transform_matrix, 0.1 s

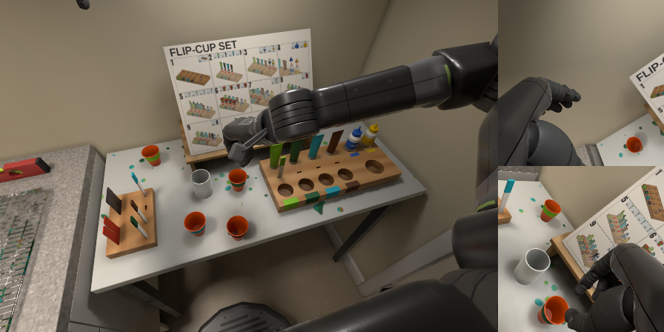R 426 -106 204, 8 4 -100, 89 46 9, 8, tips 15 30 124, 16 63 126, 6 44 74, -10 40 65, -21 39 59. L 582 92 512, 0 0 -100, -100 0 0, 96, tips 15 12 123, 21 -106 124, 4 -106 125, -13 -107 122, -28 -104 102. Base. Head -17 50. Camera 71 -24 617, 61 -19 -77, -29 -96 0
right matrix: -0.458 0.885 0.078 0.426 0.889 0.456 0.044 -0.106 0.003 0.089 -0.996 0.204; gripper: 0.008; thumb: 0.015 0.030 0.124; index: 0.016 0.063 0.126; middle: 0.006 0.044 0.074; ring: -0.010 0.040 0.065; little: -0.021 0.039 0.059
left matrix: 0.001 -1.000 -0.001 0.582 -1.000 -0.001 0.001 0.092 -0.001 0.001 -1.000 0.512; gripper: 0.096; thumb: 0.015 0.012 0.123; index: 0.021 -0.106 0.124; middle: 0.004 -0.106 0.125; ring: -0.013 -0.107 0.122; little: -0.028 -0.104 0.102
base: 0.000 0.000 0.000
head: -0.298 0.872

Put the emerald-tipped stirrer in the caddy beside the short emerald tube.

right matrix: -0.614 0.787 0.069 0.418 0.790 0.610 0.064 -0.052 0.008 0.093 -0.996 0.205; index: 0.015 0.063 0.126; middle: 0.006 0.043 0.074; ring: -0.010 0.040 0.066
left matrix: 0.001 -1.000 -0.001 0.582 -1.000 -0.001 0.001 0.092 -0.001 0.001 -1.000 0.513
head: -0.297 0.870
